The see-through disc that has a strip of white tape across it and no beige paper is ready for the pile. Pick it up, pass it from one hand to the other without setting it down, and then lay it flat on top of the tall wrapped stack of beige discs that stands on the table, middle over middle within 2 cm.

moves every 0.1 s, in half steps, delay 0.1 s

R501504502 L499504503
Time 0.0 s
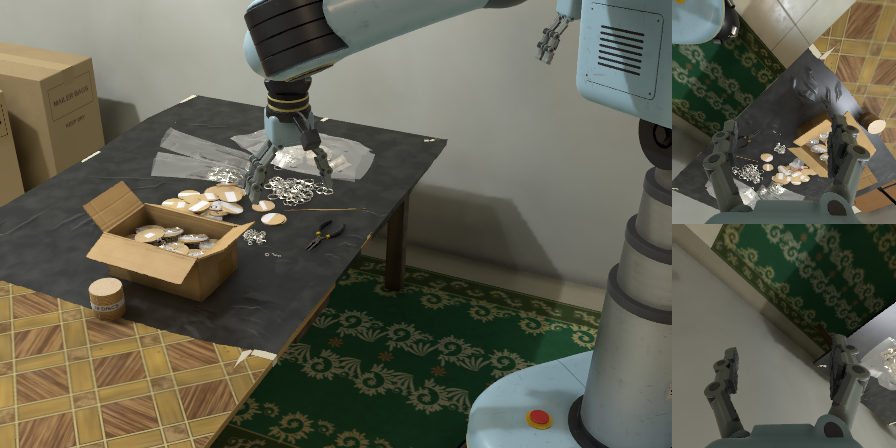C530 R629640679500600501407500463104e657602607 L484653543500600501407500464104e491566470

R500504500 L494502506500492500500
R499504503 L488502513502482499496
L476500523505466496500
L467498531507452495500
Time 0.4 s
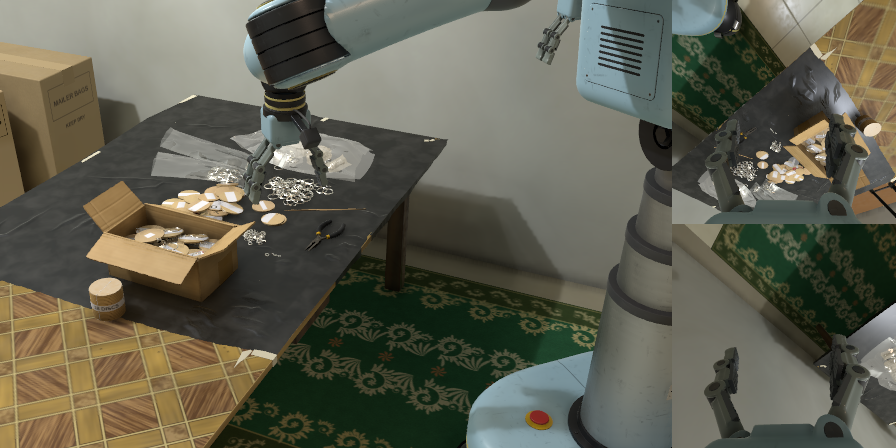C530 R629640679500600501407500463104e657602606 L482652544500600502410501456100e491568469

R499504503 L460498538507444495500
L459498540507444495495
L458498543506444494500
L458498543506442494497
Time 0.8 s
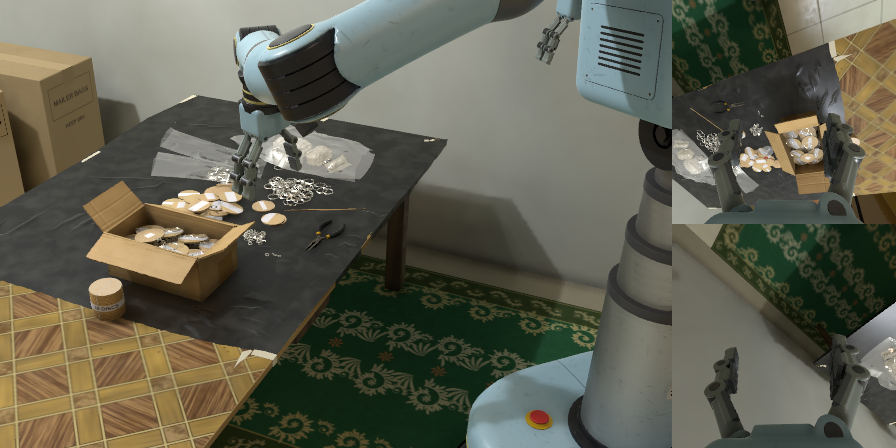C530 R629640679500600501407500463104e657602607 L474651552503600507435508425095e494579472

L459498546506442494500
L457498547504442494497
L458496549504444494500
L461496550504444492500
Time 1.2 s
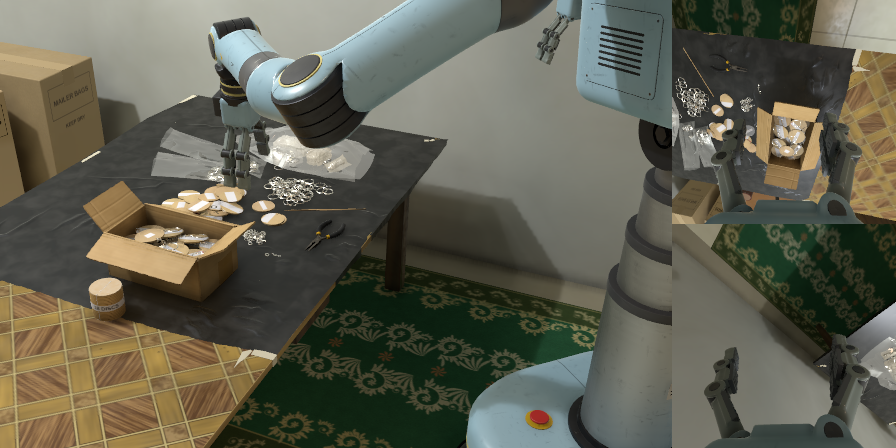C530 R629640679500600501407500463104e657602607 L465650561505599513472514405089e497590481

L461496552504442492500
L460496555504442492495
L462494554502442493500
L463492556502442493497
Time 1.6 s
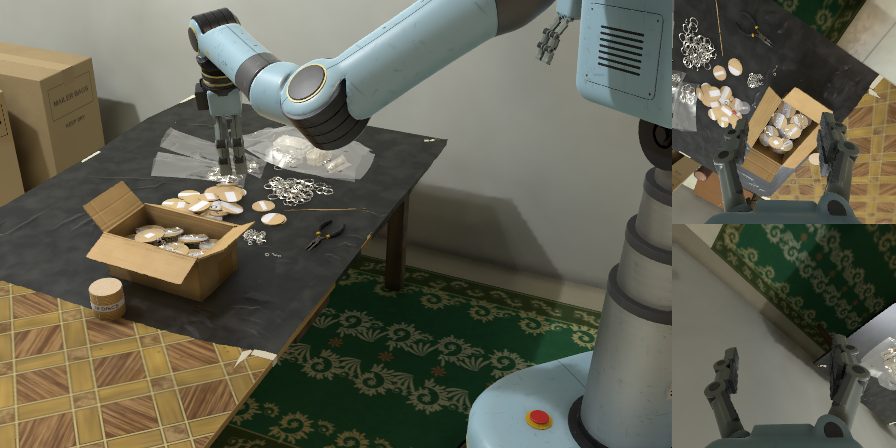C530 R629640679500600501407500463104e657602606 L457648572505598518514517402084e499597494

L465492557502444493500
L465492557502444493497
L467490556500442494500
L468488558500442494497
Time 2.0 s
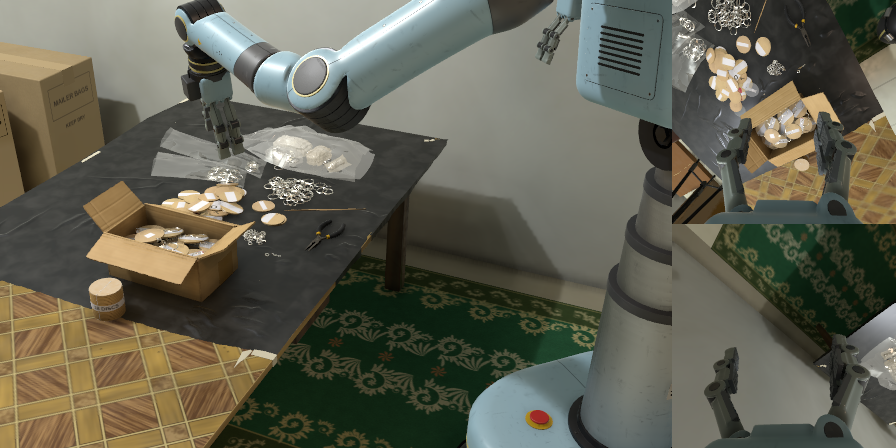C530 R629640679500600501407500463104e657602606 L450646583504598520553515417078e500598510

L470486558500442494500
L472484557500442494500
L475484556500442494500
L478482557500442494495
